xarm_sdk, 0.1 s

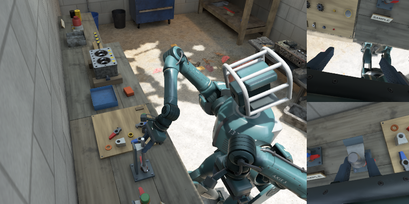R 484 -52 982, 59 3 -81, 5 -100 0, 34. L 328 332 1155, 0 0 -100, 0 -100 0, 110. Base. Camera 642 637 1844, -22 -73 -65, -96 29 0
right.set_servo_cartesian([483.7, -51.5, 982.3, 180.0, -36.0, 2.6])
right.set_gripper_position(262)
left.set_servo_cartesian([328.4, 332.1, 1155.3, 179.9, 0.0, 0.1])
left.set_gripper_position(850)
base.move(0.0, 0.0, 0.0)

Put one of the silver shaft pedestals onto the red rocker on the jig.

right.set_servo_cartesian([483.9, -52.0, 961.2, 179.7, -43.4, 2.8])
right.set_gripper_position(211)
left.set_servo_cartesian([328.7, 331.9, 1155.3, 179.9, 0.0, 0.1])
base.move(-0.1, -0.1, 0.0)
